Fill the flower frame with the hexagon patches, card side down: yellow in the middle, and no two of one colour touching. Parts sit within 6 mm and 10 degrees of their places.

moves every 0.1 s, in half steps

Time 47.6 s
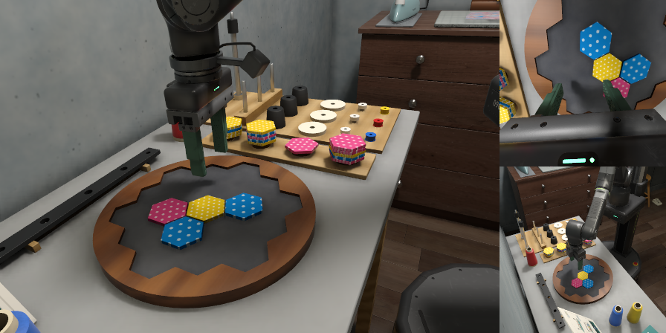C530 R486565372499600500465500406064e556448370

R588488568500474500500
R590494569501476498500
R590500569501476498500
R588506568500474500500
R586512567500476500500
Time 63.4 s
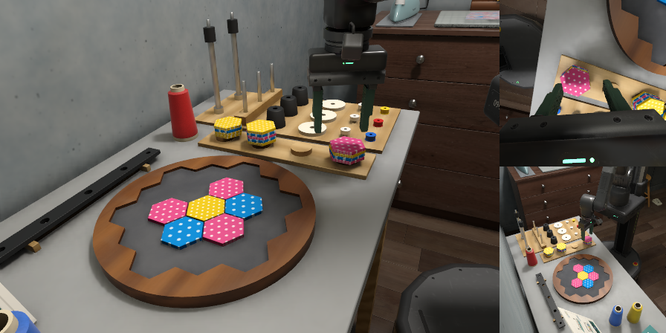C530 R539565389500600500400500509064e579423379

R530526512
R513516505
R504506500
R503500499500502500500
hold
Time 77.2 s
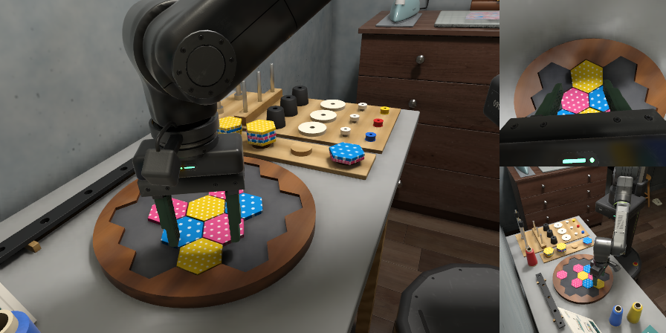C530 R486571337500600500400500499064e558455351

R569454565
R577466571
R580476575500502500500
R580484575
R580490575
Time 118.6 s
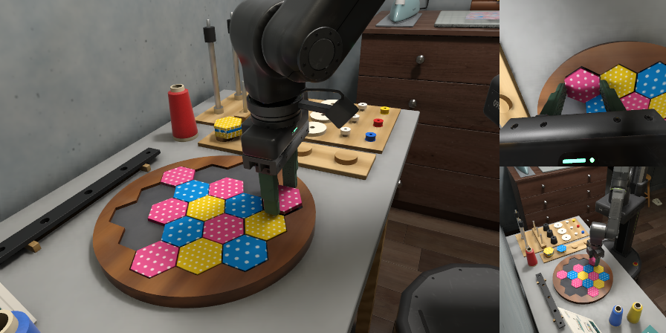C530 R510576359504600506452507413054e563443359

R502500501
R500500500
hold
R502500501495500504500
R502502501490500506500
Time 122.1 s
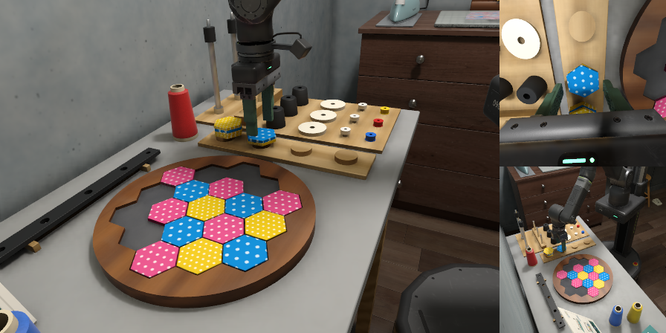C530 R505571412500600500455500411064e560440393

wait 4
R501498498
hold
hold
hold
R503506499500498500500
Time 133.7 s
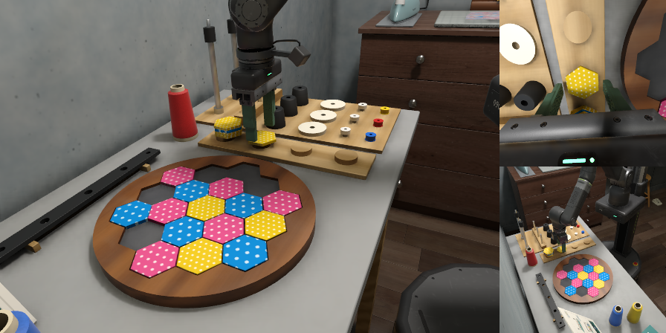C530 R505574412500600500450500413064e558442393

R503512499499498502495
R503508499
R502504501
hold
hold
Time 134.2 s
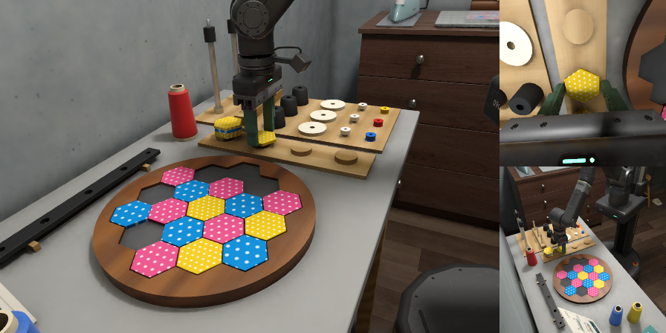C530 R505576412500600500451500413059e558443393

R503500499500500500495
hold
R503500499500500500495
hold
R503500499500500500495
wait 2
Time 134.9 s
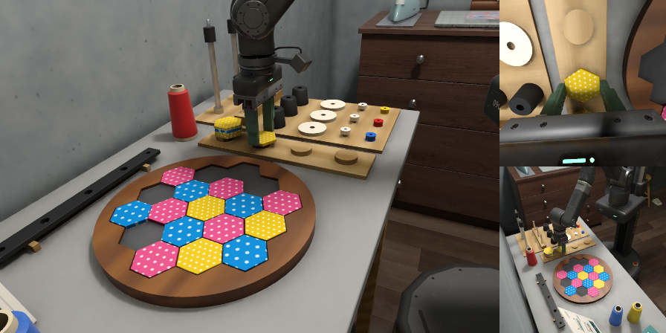C530 R505576412500600500451500413054e558443393

R497484494
R489470483
R475460459
R460462435
R450468420
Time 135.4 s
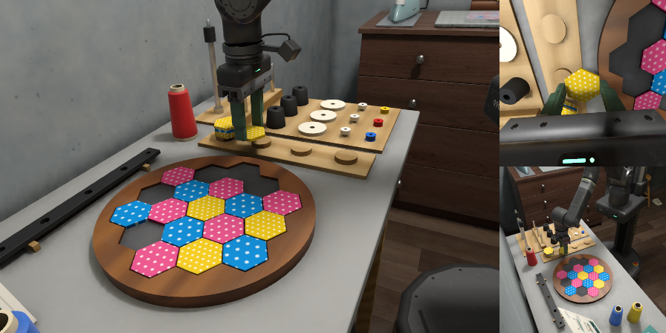C530 R498568401500600500451500413054e559441388

R446478416
R443484412500500500500
R443490412
R443496412
R445498413
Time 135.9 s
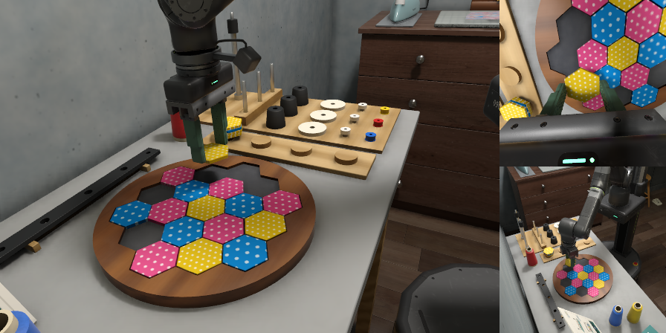C530 R482566377500600500451501413054e555448375

R445502413
R444506415
R444510415
R446514416
R452520424
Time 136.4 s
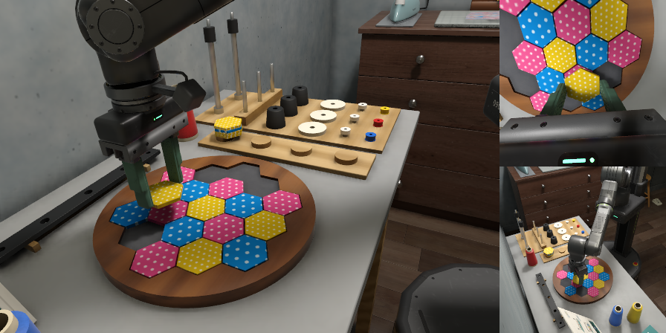C530 R466569354501600500451501413054e549464362

R461526438
R474526461
R485522481
R495510493
R501502498
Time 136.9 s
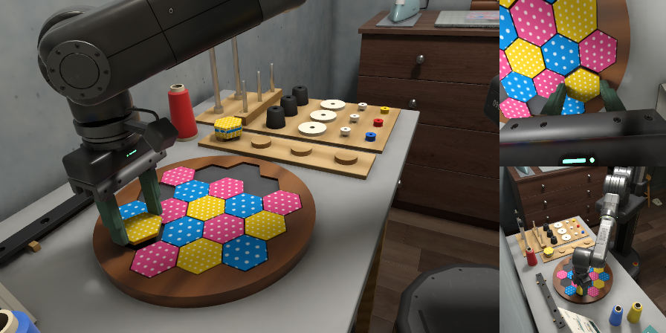C530 R461574346500600500451500413054e545477357

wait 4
R503498504
hold
hold
hold
R502502501
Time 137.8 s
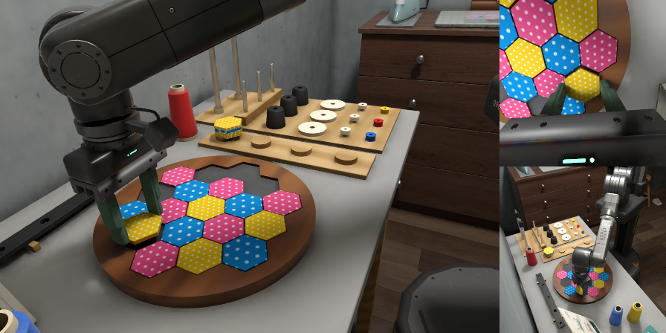C530 R461574346500600500451500413054e545477357

R502508501
R502510501
R502506501
R502504501
hold
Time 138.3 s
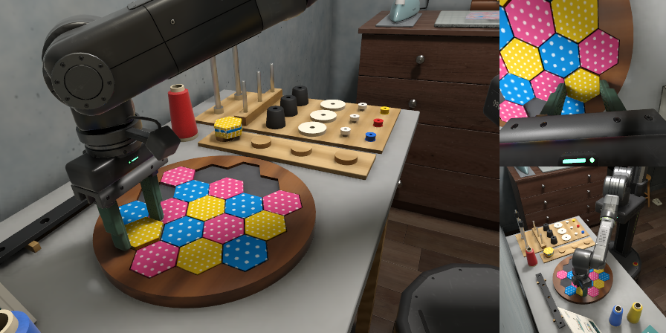C530 R461577346500600500451500413054e544479357

hold
hold
R504500502500500500510
hold
hold
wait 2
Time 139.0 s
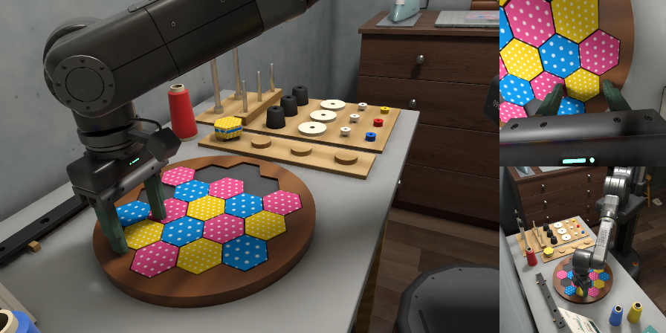C530 R461577346500600500451500413064e544479357

hold
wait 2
R503478506
R506458515
R515440540
R524436565500502500500
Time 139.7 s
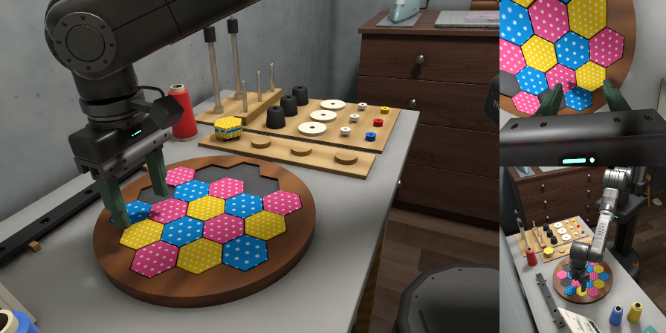C530 R462570349500600500451500413064e546472359

R529442589500506500500
R535458599500506500500
R537470604500506500500
R537478604500506500500
R536484606500506500500
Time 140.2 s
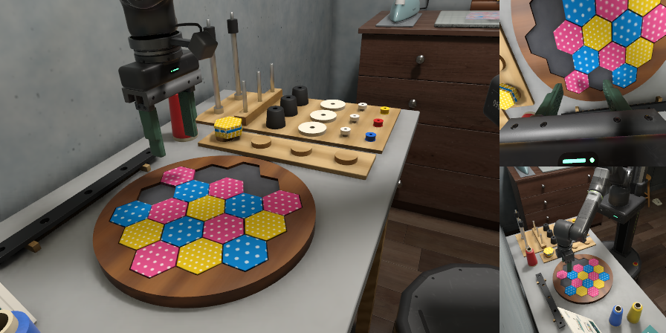C530 R472559378500600500446500416064e552454373

R538490607500506500500
R538496607501506498500
R536500606501504498500
R536506606500504500500
R537512604500506500500
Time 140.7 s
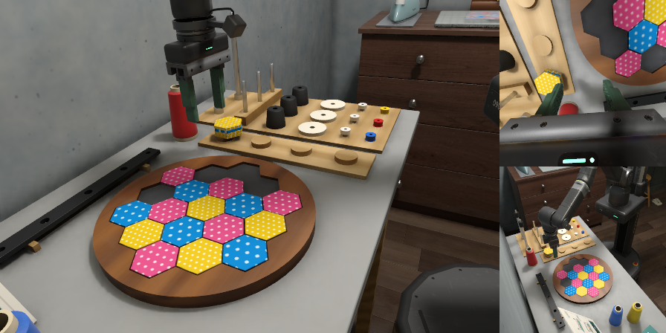C530 R480559404500600500443500418064e555447389

R535520594
R530526580502504501500
R519526553
R512524529
R505514512
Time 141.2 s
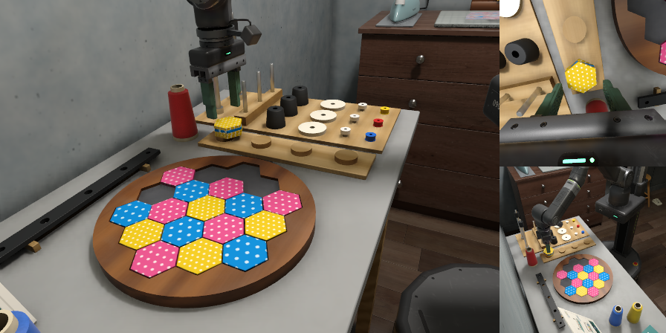C530 R487566423500600500440500420064e555448399

hold
hold
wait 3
R502498496
hold
hold
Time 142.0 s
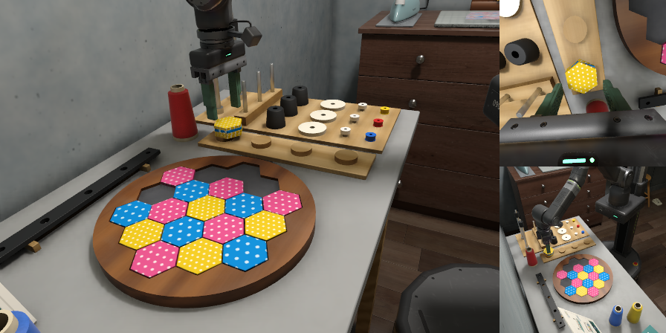C530 R487566423500600500440500420064e555448399

hold
R505510498500494500500
R508520498500490500500
R506522497
R504518497500498500495
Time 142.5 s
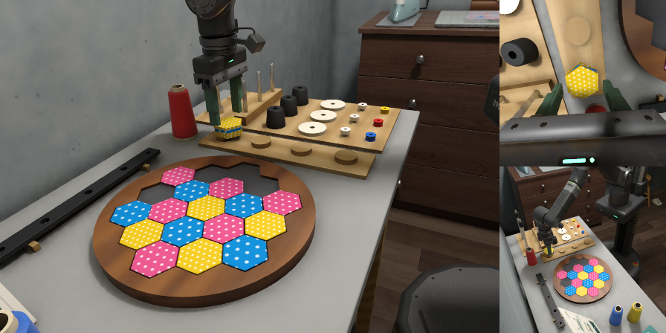C530 R488570422500600500444500417064e554449399

R503514499
R502508501
hold
R503498499500500500495
hold
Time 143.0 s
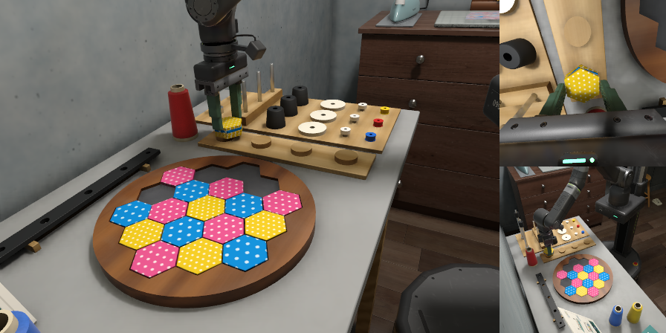C530 R488572422500600500444500417056e553451399

R500498500500500500495
R500498500
hold
hold
R498482492500500500495
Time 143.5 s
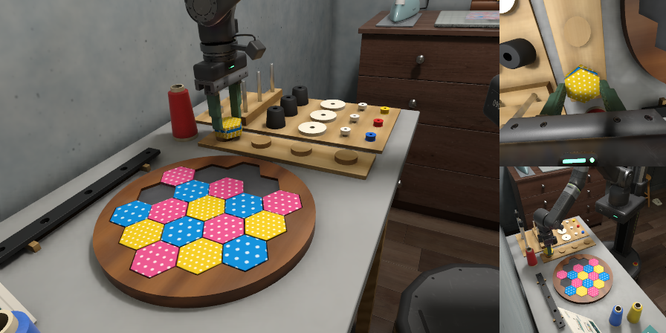C530 R488572422500600500444500417054e553451399

R493466480
R478460452500498500500
R463464425500496500500
R455476407500496500500
R453488402500496500500
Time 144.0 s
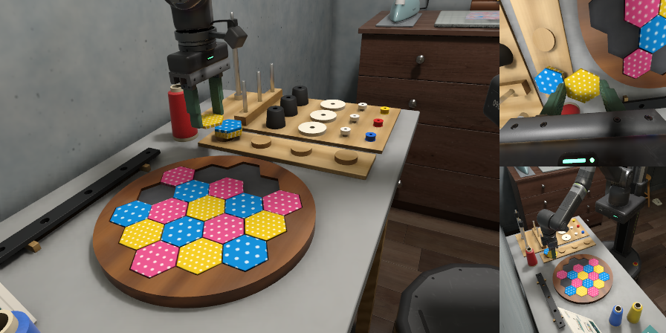C530 R479563405500600500446500416054e553450390

R451496401500494500500
R450502403499494502500
R450512403499496502500
R453520406499496502500
R459530416500496500500
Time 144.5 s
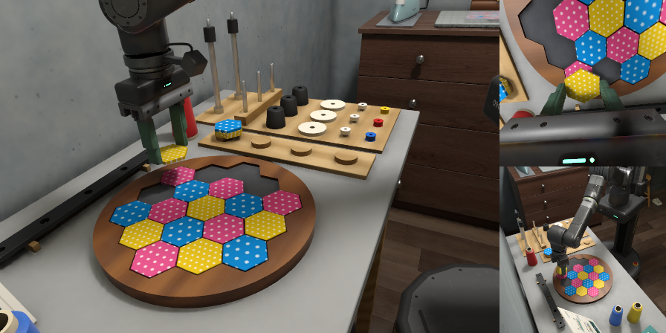C530 R465567378500600501450501413054e547461376

R466536432500496500500
R478536456
R491530479
R499516493
R501504498
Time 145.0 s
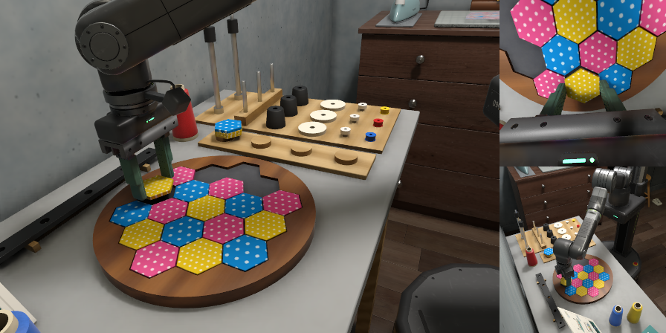C530 R461574370500600501451501413054e543472369

hold
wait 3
R503498504
hold
R503496504
hold
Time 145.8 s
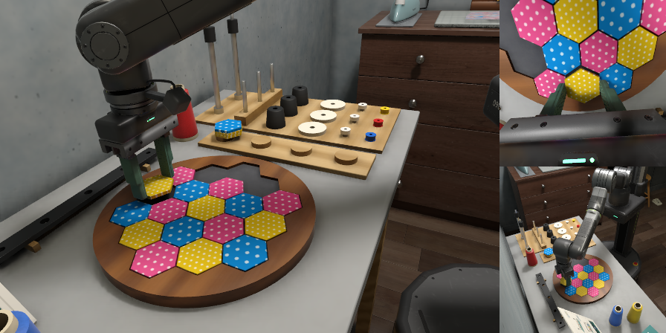C530 R461574370500600501451501413054e543472370

hold
R502504501504500500500
R502508501511500501500
R502508501511500501500
R502504501
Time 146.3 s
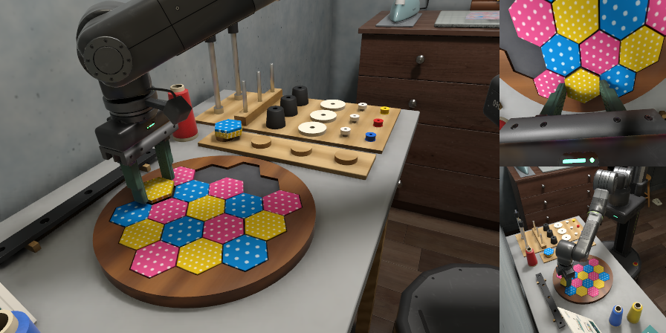C530 R461576370500600507451506413054e543474368

hold
R502500501
hold
hold
R503500499496500500500
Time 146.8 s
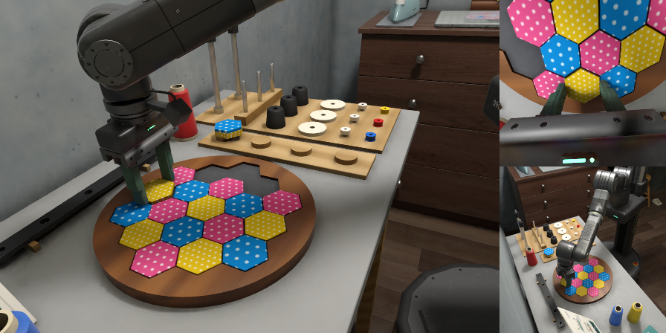C530 R461576370500600506451505413054e543474368

R502500501491500500500
R501500503491500500500
R501500503493500501500
hold
hold
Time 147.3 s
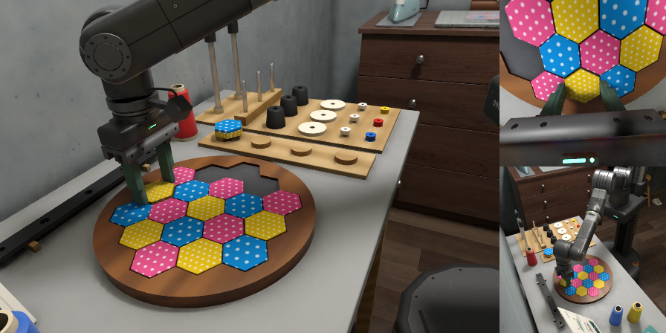C530 R461577370500600500451500413054e543474370

R503498499
hold
hold
hold
R502498501500500500510
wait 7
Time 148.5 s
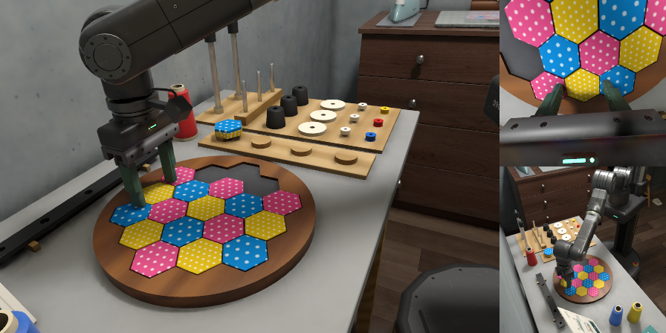C530 R461577370500600500451500413064e543474369

R504482505
R508464511
R516448529
R528444549
R537448570
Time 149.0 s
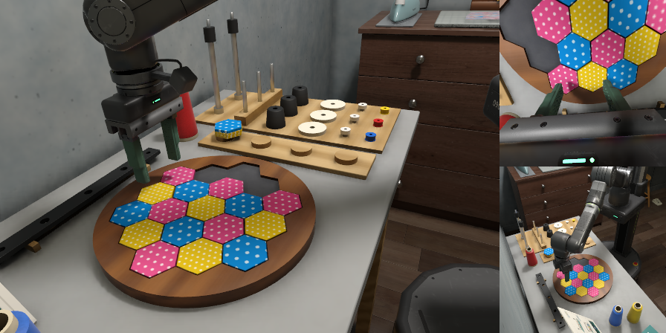C530 R464567376500600500451500413064e546465373

R542460582
R546474587
R546484587500498500500
R547492589
R547498589
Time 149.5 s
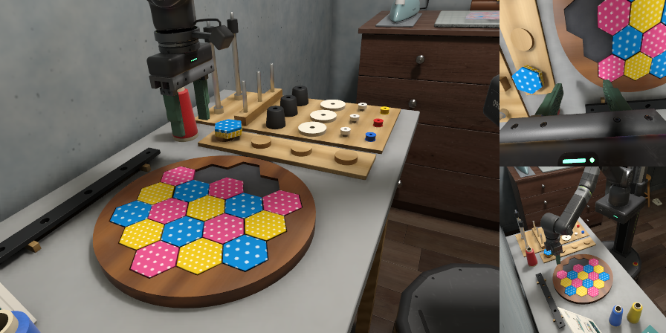C530 R476561399500600500452500412064e552451386

R547506589
R546512587
R541522575
R532526558
R521528536
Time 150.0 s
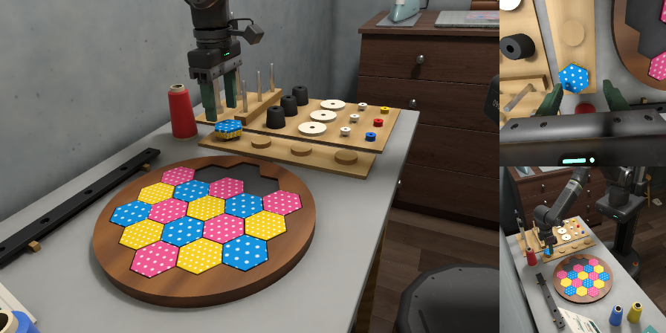C530 R486566420500600500452500412064e555448397

R512524520500498500500
R505514507
hold
R503498499
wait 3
R501498498
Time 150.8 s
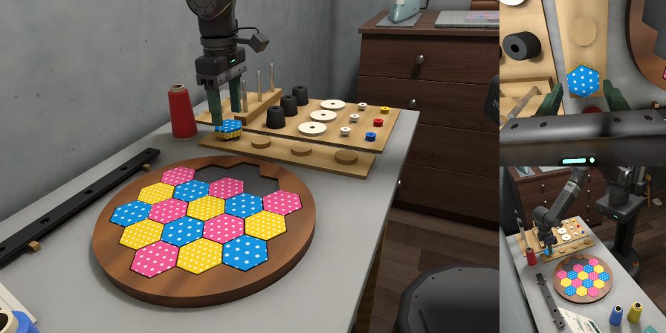C530 R488569423500600500453500412064e554449399

R500498496
hold
hold
hold
R502506501
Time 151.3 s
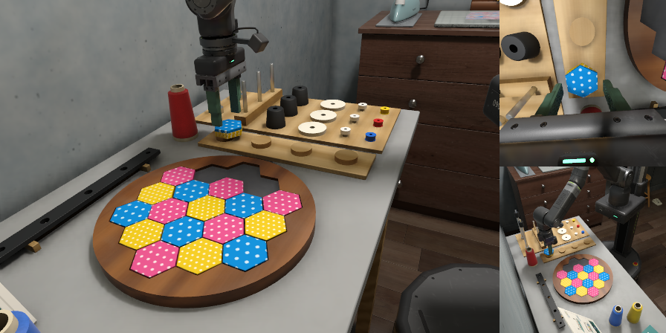C530 R488569422500600500453500412064e554449399

R502514501
R502516501
R502512501500500500495
R502508501
R503504499
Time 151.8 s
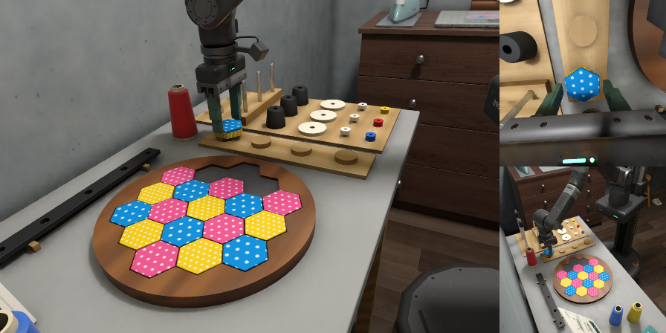C530 R488573422500600500453500412064e552451399

R503502499
R501500498500500500495
hold
R502498501500500500495
R502498501
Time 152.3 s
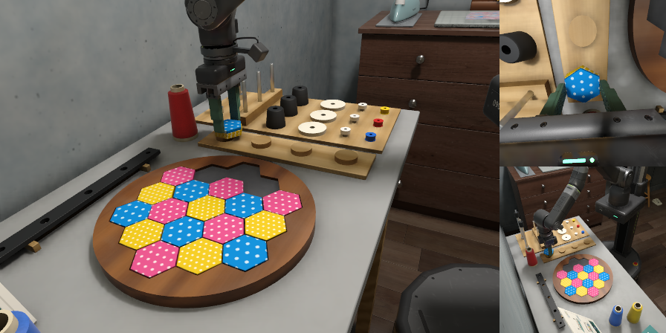C530 R488573422500600500453500412054e552452399

R503498499500500500495
hold
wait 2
R503484495
R503468486
R509458459
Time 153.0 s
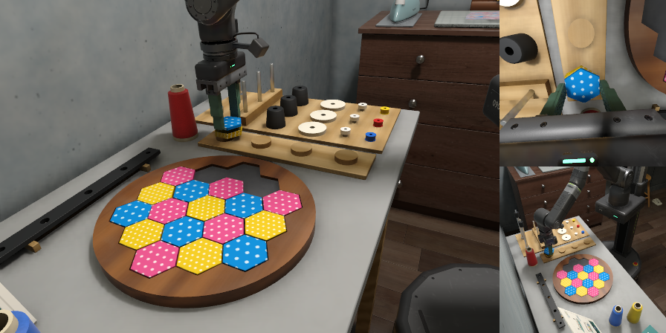C530 R488570421500600500453500412054e553449398

R515460431
R520472408
R521488402500502500500
R522504400
R520516404
